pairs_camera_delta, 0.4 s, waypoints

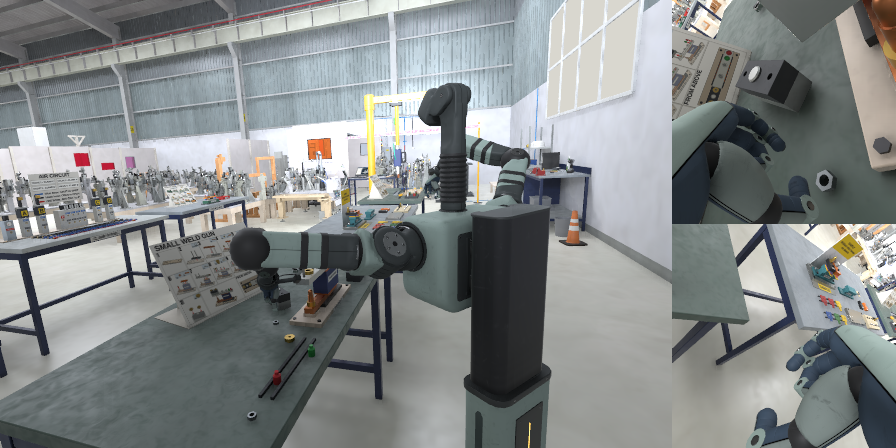R 408 -106 1488, 6 98 19, -34 -16 92, 26, tips 13 13 91, 13 66 91, 5 37 62, -8 34 55. L -195 270 1121, 6 98 20, 22 18 -96, 16, tips 14 -19 91, 14 -60 91, 5 -37 62, -9 -33 55. Base. Camera 518, -6 -98 -19

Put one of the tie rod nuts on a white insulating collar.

R: position x=+0 y=+0 z=+0 rotation rx=+0.0 ry=+0.0 rz=+0.1 grip=+1 thumb thumb_x=+0 thumb_y=+0 thumb_z=+0 index index_x=+0 index_y=+0 index_z=+0 middle middle_x=+0 middle_y=+0 middle_z=+0 ring ring_x=+0 ring_y=+0 ring_z=+0 | L: position x=-2 y=+19 z=-1 rotation rx=+0.1 ry=+0.4 rz=+0.4 thumb thumb_x=+0 thumb_y=+0 thumb_z=+0 index index_x=+0 index_y=+0 index_z=+0 middle middle_x=+0 middle_y=+0 middle_z=+0 ring ring_x=+0 ring_y=+0 ring_z=+0 | base forward=+0 left=+0 turn_left=+0.0
